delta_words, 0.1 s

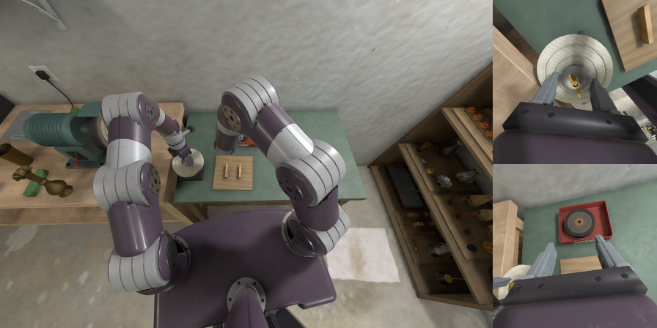R -69 655 518, 0 67 74, 100 0 1, 75. L -285 763 450, 0 100 -1, 72 -1 -69, 60. Base. Camera 1688, 0 88 48, 100 0 0

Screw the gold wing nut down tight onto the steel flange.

R right 0 L up 1 tipaway 0 B500500500
